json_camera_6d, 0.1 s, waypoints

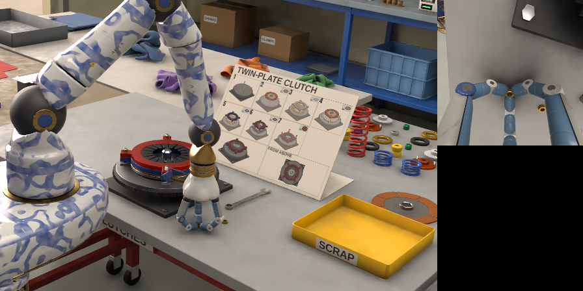R -48 201 1687, -6 92 38, 83 -16 54, 8, tips 0 -13 132, 10 5 132, -10 5 131. Base. Camera 822, 6 -93 -37
{"arm": {"position": [-0.048, 0.201, 1.687], "rotation": [-0.559, -0.346, 0.754, 0.827, -0.162, 0.538], "gripper": 0.008, "thumb": [0.000, -0.013, 0.132], "index": [0.010, 0.005, 0.132], "middle": [-0.010, 0.005, 0.131]}, "base": [0.000, 0.000, 0.000]}

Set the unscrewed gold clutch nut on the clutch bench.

{"arm": {"position": [-0.049, 0.208, 1.690], "rotation": [-0.564, -0.342, 0.752, 0.823, -0.160, 0.545], "gripper": 0.000, "thumb": [0.000, -0.006, 0.128], "index": [0.001, 0.000, 0.125], "middle": [-0.002, 0.000, 0.125]}, "base": [0.000, 0.000, 0.001]}
